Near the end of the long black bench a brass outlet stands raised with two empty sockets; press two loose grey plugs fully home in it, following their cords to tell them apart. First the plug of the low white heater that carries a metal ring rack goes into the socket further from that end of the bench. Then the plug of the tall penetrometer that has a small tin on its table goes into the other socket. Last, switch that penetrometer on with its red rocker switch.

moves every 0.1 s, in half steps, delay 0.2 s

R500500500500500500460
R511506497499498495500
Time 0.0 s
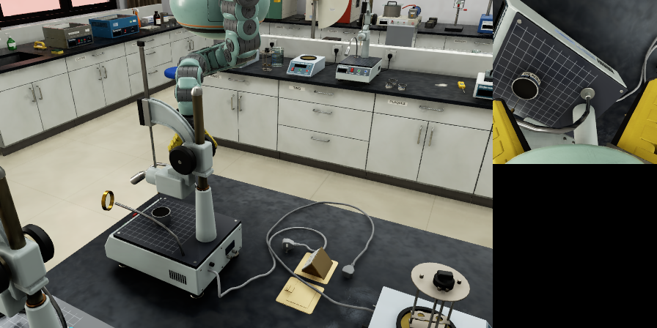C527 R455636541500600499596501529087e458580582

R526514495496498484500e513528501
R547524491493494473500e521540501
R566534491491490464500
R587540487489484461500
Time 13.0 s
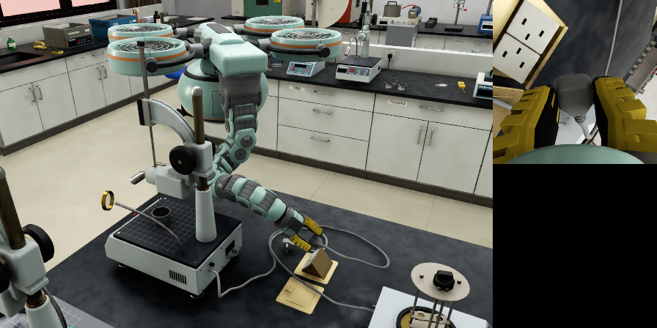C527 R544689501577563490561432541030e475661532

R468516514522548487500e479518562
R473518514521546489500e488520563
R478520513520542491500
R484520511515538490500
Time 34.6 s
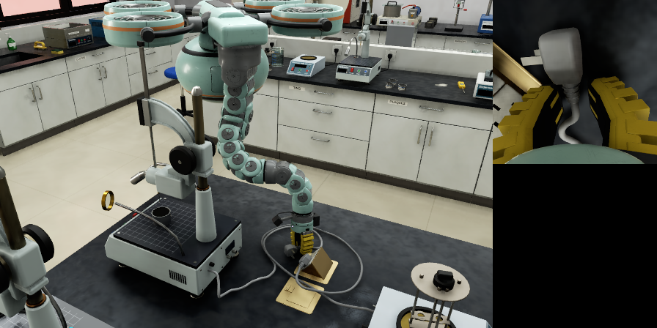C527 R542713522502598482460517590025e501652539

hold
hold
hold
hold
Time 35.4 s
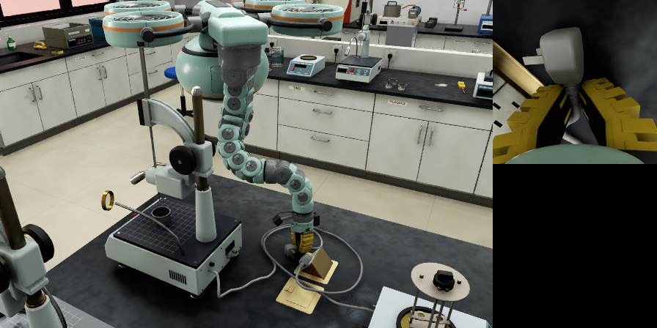C527 R542713523501599483459516590007e502652539

R505476499521470520500
R505476499523466523500
R508480498523464523500
R507486500523466523500
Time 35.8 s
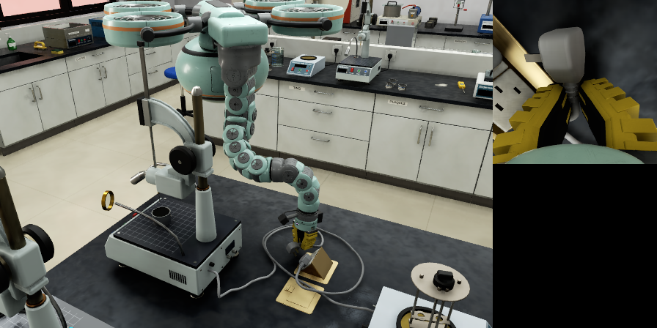C527 R543708522490599497440497580006e511648534

R507488500523468521500e561478492
R505488499519472519500e558476497
R507488497516476516500e555482505
R507490500513478513500
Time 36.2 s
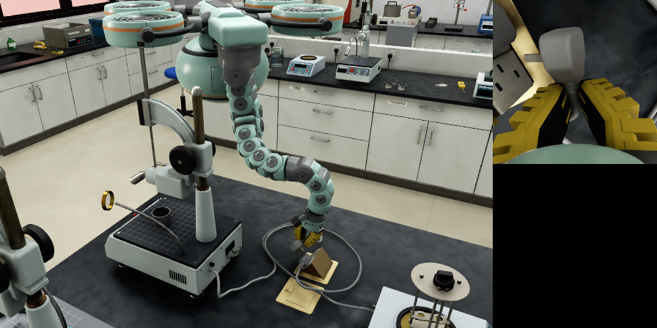C527 R544705522473596509425473561007e523644532

R504494500510482511500
R500496500508486510500
hold
hold
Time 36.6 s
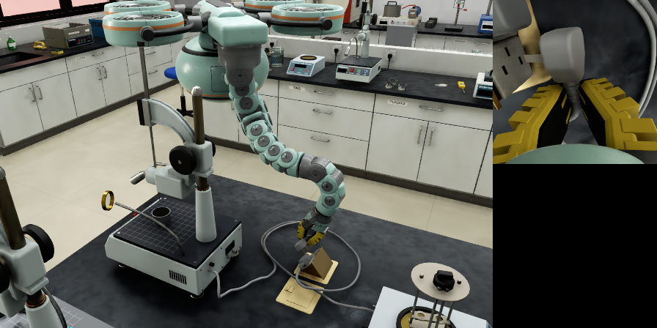C527 R545704522463592514420461546007e532642534

hold
hold
R508504498499498495500
R516508496497496489500
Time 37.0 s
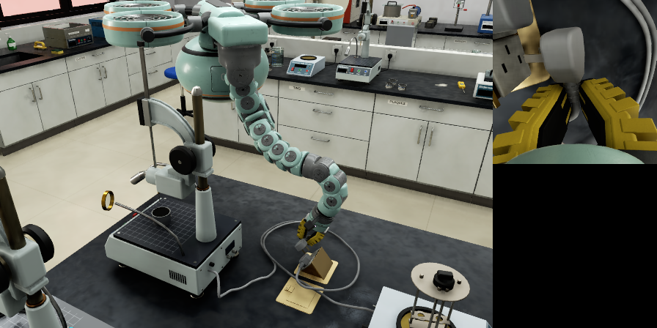C527 R546704522462591514420460544007e533642534

R520512494496498491500e509498508
R524514491496498491500e522492513
R522512490e528494512
R515508490
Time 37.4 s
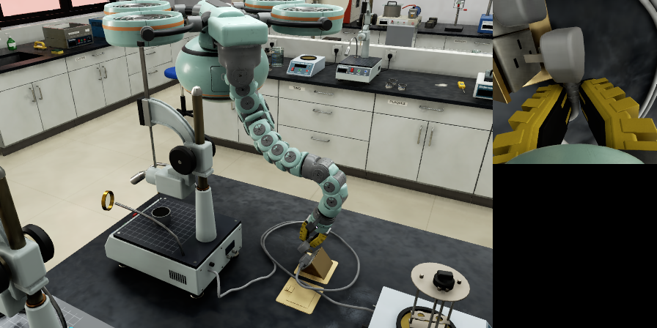C527 R548705521466593512417464544007e533642535

R510504495
R507504497
R504504498503494499500
R504502498507490497500
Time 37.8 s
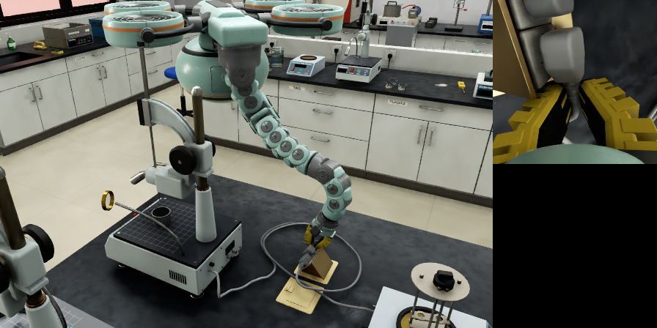C527 R552707520469594511416467543007e539641537

R504502498508488495500
R504502498508486495500
R505502496509486494500
R505502496509486494500
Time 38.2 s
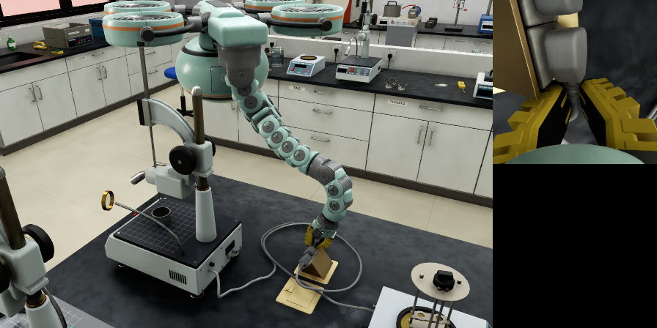C527 R552708520469594513414467537007e540641537

R508502495509486494500
R508502495509484494500
R509502494507484492500
R510504492508484491500
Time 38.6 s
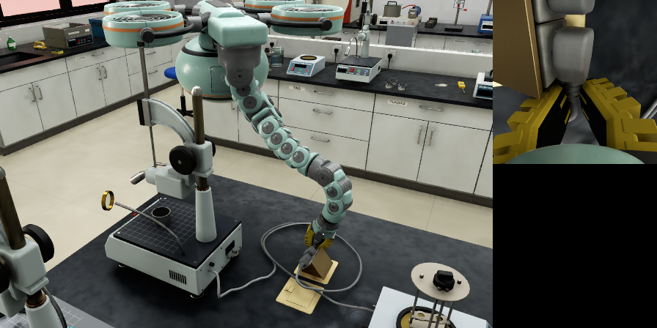C527 R552708520470594516410467528008e540641535

R512504491508484491500
R512504491507484492500
R515502490504488493500
R515502490
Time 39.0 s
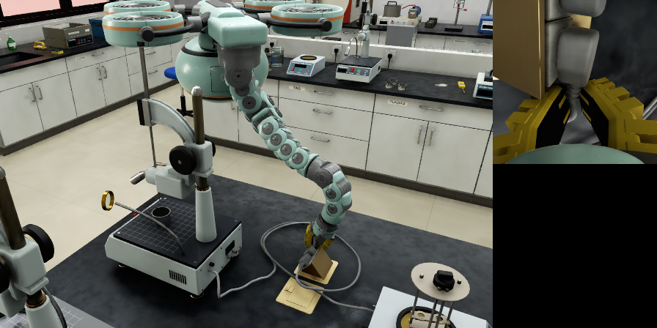C527 R552709520471594519407468518009e540641534

R515502490500494493500
hold
hold
R512500491492506498500
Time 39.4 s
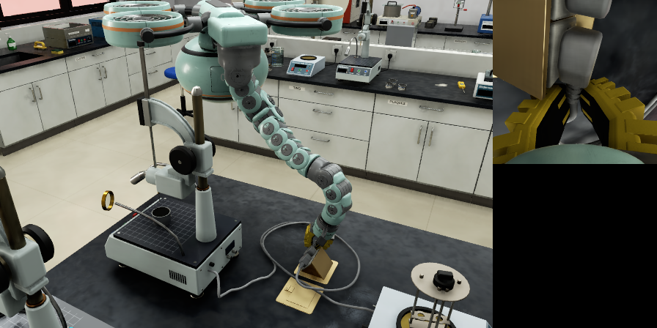C527 R552709520471593520406468514009e540641534

R510500492485518502500
R508498495482522503500
R504496498481522505500e498498515
R501496498484522507500
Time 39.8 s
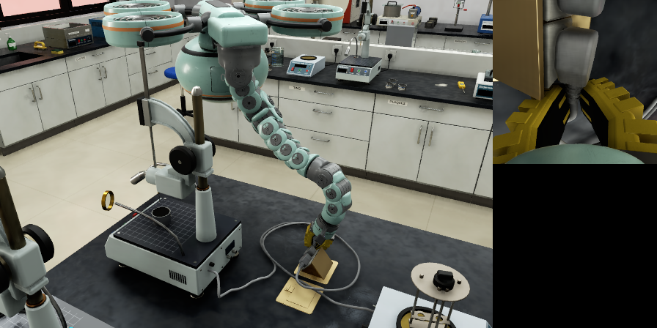C527 R552709520471594518408467523009e540641535

R500496500487520506500
R497496501492512502500
R496496500
hold
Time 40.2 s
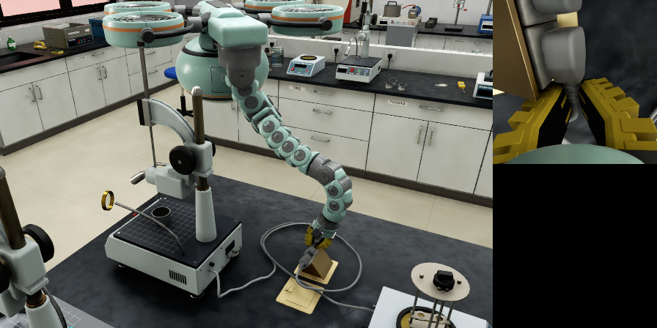C527 R552709520469594512415467541006e540641537

hold
R498500499500500500500
hold
hold
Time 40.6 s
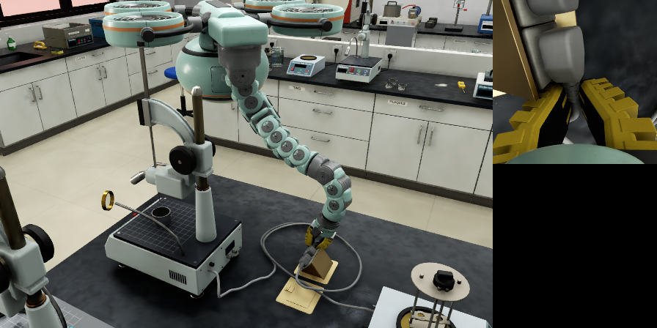C527 R552708520470595511416468543006e539641537

hold
hold
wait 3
R500500500500500500516
hold
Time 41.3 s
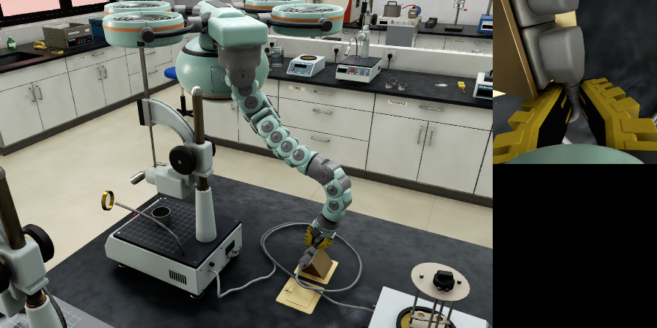C527 R552709520470595511416468543006e539641537

hold
hold
hold
hold
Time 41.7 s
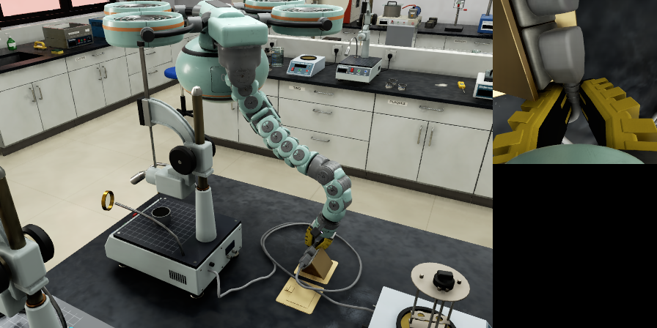C527 R552709520470595511416468543009e539641537

R500500500
hold
R501496498
R507480500499500502500
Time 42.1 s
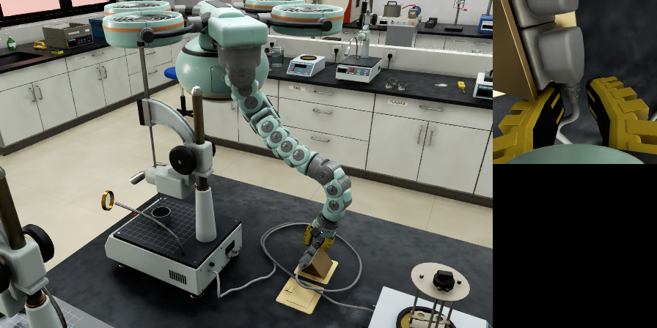C527 R552709520470595511416468543024e539641537

R511464497
R515450495
R512444496502500501500
R508448498
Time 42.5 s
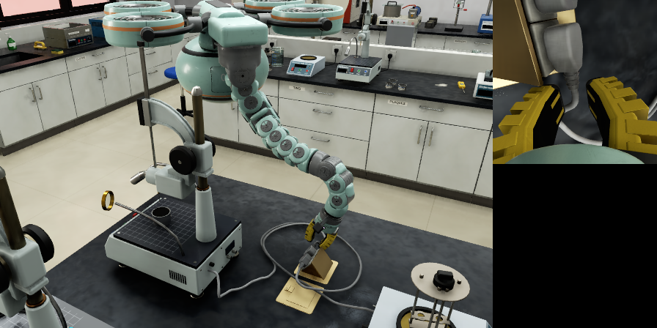C527 R554701519469595510416468543024e539638536

R504460498
R498478499
hold
R500500500
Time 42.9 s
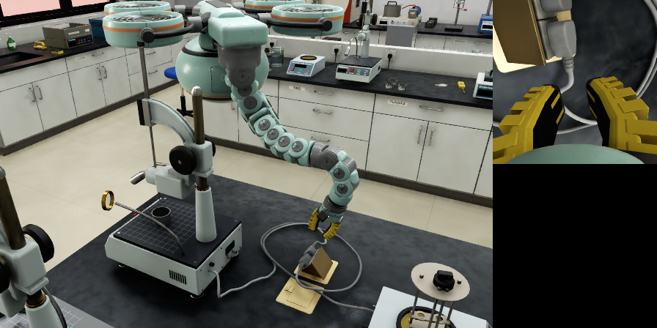C527 R556693519469595511416468543024e538634534

hold
hold
R500498500e503496502
R500494500e502490504
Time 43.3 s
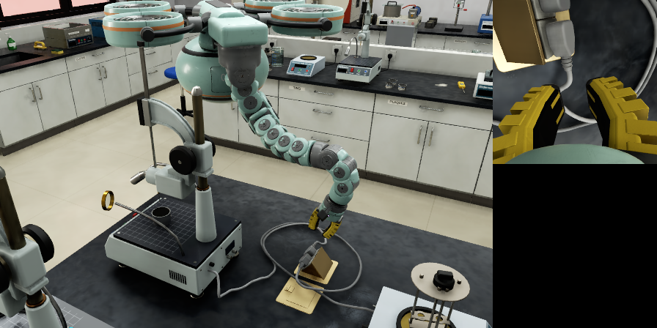C527 R555693519469594511416467543024e538634534

R500484500e501480503
R498472499e499470502
R500462500e500462500
R500452500e498456499
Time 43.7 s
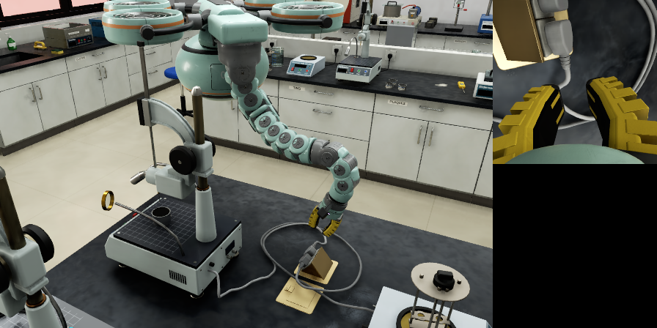C527 R555690519469594511416467543024e539632534

R501446498e495452497
R500450500e497454498
R500458500e500456500
R499458502e500456500
